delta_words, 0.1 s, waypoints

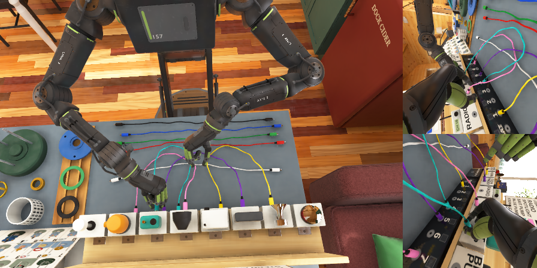R -183 844 88, 3 68 -73, 100 1 5, 4, tips 15 33 125, 16 61 125, 6 44 74, -10 40 66, -21 39 59. L -47 817 220, 7 70 -71, 100 -1 8, 12, tips 15 -28 124, 16 -66 125, 7 -43 74, -10 -40 66, -21 -39 59. Base. Camera 988, -4 93 37, 100 4 0

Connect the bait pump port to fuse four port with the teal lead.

R right 0 tipaway 0 close 1t500498500i501495500m500500500r500500500l500500500 L right 1 tipright 1 close 1t500500500i500500500m500500500l500500499 B500500500
